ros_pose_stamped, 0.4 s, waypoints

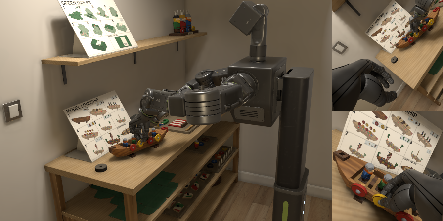R 633 9 923, 10 20 -97, 95 -32 3, 2, tips 13 33 105, 20 47 105, 6 48 105, -8 35 47, -18 35 43. L 401 330 1095, 0 0 -100, -96 26 0, 13, tips 13 -27 104, 20 -52 105, 6 -52 105, -9 -34 55, -18 -33 50. Base. Camera -270 1284 1574, 48 -82 -30, -87 -49 -4
right_pose: {position: {x: 0.6334, y: 0.0087, z: 0.9227}, orientation: {x: -0.804, y: -0.583, z: -0.102, w: 0.053}}
right_gripper: {position: 0.0015}
right_thumb: {thumb_x: 0.0126, thumb_y: 0.0333, thumb_z: 0.1047}
right_index: {index_x: 0.0202, index_y: 0.0474, index_z: 0.1050}
right_middle: {middle_x: 0.0056, middle_y: 0.0475, middle_z: 0.1050}
right_ring: {ring_x: -0.0081, ring_y: 0.0351, ring_z: 0.0473}
right_little: {little_x: -0.0182, little_y: 0.0347, little_z: 0.0430}
left_pose: {position: {x: 0.4008, y: 0.3295, z: 1.0951}, orientation: {x: -0.607, y: 0.795, z: 0.000, w: 0.002}}
left_gripper: {position: 0.0129}
left_thumb: {thumb_x: 0.0127, thumb_y: -0.0268, thumb_z: 0.1043}
left_index: {index_x: 0.0198, index_y: -0.0522, index_z: 0.1050}
left_middle: {middle_x: 0.0055, middle_y: -0.0523, middle_z: 0.1049}
left_ring: {ring_x: -0.0086, ring_y: -0.0340, ring_z: 0.0554}
left_little: {little_x: -0.0183, little_y: -0.0326, little_z: 0.0499}
base: {forward: 0.0000, left: 0.0000, turn_left: 0.000}

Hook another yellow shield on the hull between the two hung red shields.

right_pose: {position: {x: 0.6325, y: 0.0069, z: 0.9189}, orientation: {x: -0.805, y: -0.583, z: -0.099, w: 0.050}}
right_gripper: {position: 0.0000}
right_thumb: {thumb_x: 0.0134, thumb_y: 0.0461, thumb_z: 0.0999}
right_index: {index_x: 0.0190, index_y: 0.0417, index_z: 0.1029}
right_middle: {middle_x: 0.0046, middle_y: 0.0418, middle_z: 0.1019}
right_ring: {ring_x: -0.0082, ring_y: 0.0343, ring_z: 0.0479}
right_little: {little_x: -0.0179, little_y: 0.0347, little_z: 0.0429}
left_pose: {position: {x: 0.4009, y: 0.3297, z: 1.0950}, orientation: {x: -0.607, y: 0.795, z: 0.000, w: 0.002}}
left_gripper: {position: 0.0131}
left_thumb: {thumb_x: 0.0126, thumb_y: -0.0268, thumb_z: 0.1043}
left_index: {index_x: 0.0199, index_y: -0.0527, index_z: 0.1049}
left_middle: {middle_x: 0.0055, middle_y: -0.0519, middle_z: 0.1050}
left_ring: {ring_x: -0.0086, ring_y: -0.0342, ring_z: 0.0550}
left_little: {little_x: -0.0181, little_y: -0.0326, little_z: 0.0499}
base: {forward: 0.0000, left: 0.0001, turn_left: 0.000}
